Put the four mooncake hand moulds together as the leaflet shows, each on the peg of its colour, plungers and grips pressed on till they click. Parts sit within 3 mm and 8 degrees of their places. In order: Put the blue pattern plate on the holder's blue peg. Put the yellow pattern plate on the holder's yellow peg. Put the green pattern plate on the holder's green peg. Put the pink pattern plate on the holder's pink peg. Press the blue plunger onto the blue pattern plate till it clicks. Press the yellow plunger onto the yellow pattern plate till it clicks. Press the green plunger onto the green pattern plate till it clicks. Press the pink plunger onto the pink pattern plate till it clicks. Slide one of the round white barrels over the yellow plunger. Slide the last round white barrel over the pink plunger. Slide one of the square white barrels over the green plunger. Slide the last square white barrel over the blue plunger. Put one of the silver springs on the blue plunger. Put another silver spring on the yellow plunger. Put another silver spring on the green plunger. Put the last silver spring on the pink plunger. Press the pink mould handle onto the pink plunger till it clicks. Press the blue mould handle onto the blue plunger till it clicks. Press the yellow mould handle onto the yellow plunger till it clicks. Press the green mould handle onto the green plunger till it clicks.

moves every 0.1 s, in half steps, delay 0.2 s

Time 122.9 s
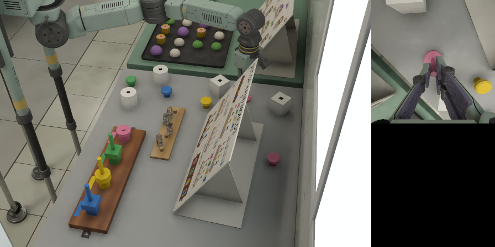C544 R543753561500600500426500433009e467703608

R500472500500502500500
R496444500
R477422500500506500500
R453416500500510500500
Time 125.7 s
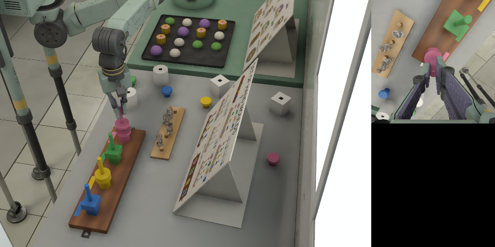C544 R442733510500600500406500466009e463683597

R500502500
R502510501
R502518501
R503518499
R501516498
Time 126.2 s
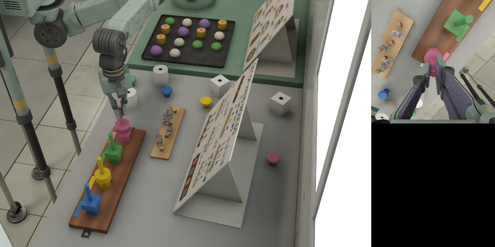C544 R442734510500600500406500466009e463683597

R500516500
R500518500
R500518500
R500524500
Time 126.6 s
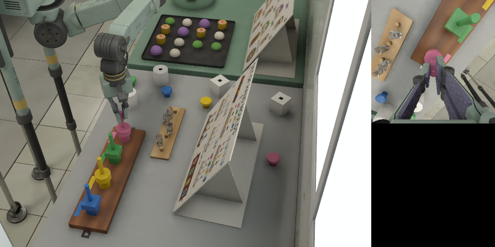C544 R443738510500600500406500466009e463685598

R500526500
R500522500
R500514500
R502506501
R502498501
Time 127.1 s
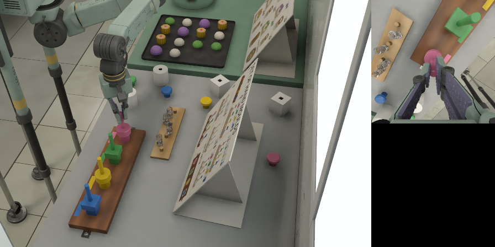C544 R442738510500600500406500466009e463685598

R500492500
R500490500
hold
hold
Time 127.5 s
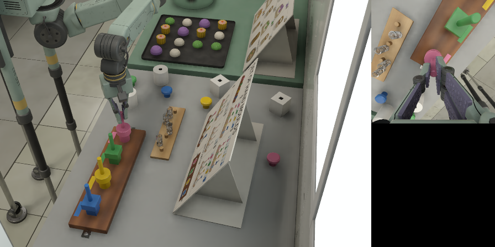C544 R443737510500600500406500466009e463685598

hold
R500506500
R500510500
R500508500
hold
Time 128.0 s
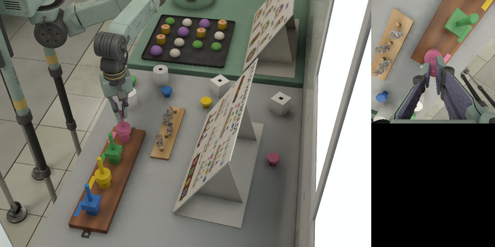C544 R443737510500600500406500466009e463685598

hold
hold
R500502500500500500540
R500502500500500500540
R500502500500500500540
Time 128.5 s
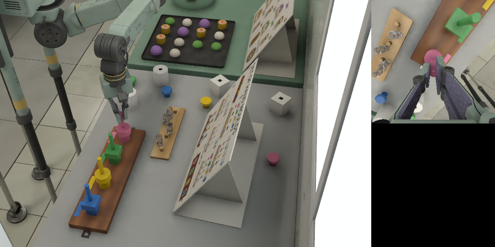C544 R443738510500600500406500466009e463685598

R500500500500500500540
R500500500500500500540
R500500500500500500537
hold
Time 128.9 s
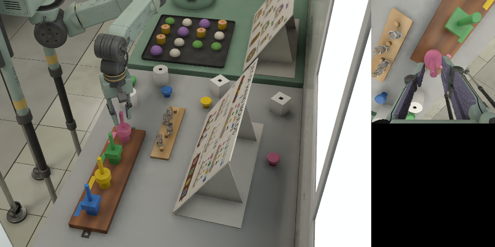C544 R443738510500600500406500466036e463685598

hold
hold
hold
R500496500
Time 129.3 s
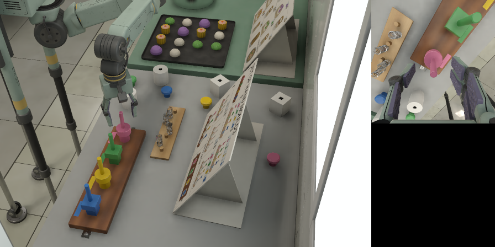C544 R443738510500600500406500466068e463685598

R500476500
R500458504
R500462531
R499478560
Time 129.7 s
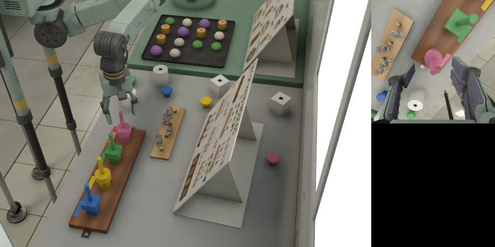C544 R443735510500600500406500466068e463684598

R500500582
R500514593
R498522595e490528597
R498524595
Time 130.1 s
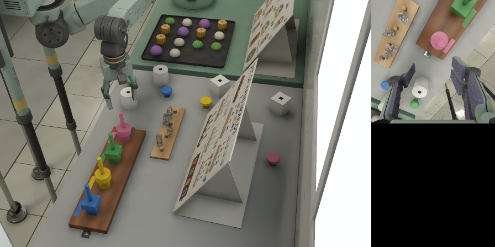C544 R442732526500600499406500466068e461683614

R500526593
R501526592
R499524586
R499522574
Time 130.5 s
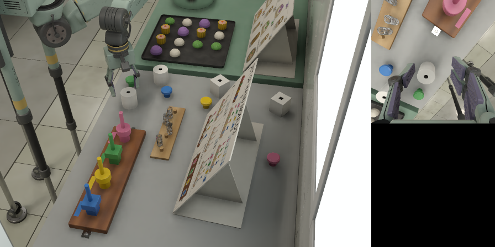C544 R442737544500600499406500466068e458688630

R500524547
R500526523
R499516506
R500506500
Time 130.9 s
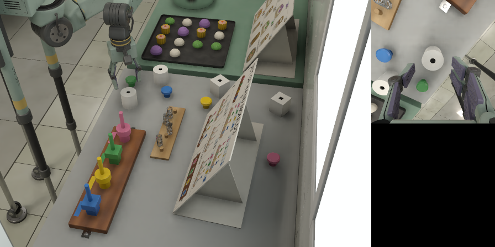C544 R442742557500600499406500466068e451695646

hold
hold
R500520500
R500540500
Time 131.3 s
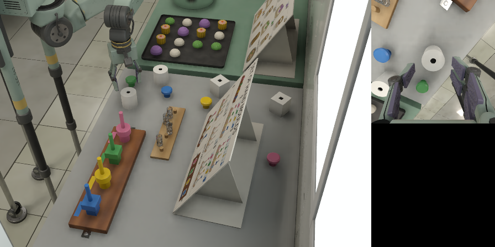C544 R442743558500600500406500466068e451696647

R500554500
R500556500
R500546500e503528502
R500532500e502524504
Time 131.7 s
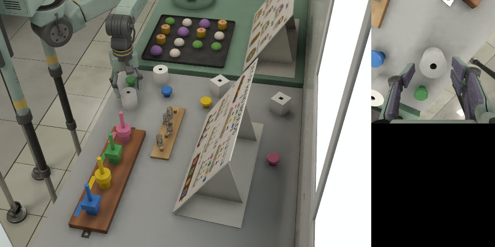C544 R442752558500600500406500466068e451699647

R500516500
hold
hold
R500500500500500500480
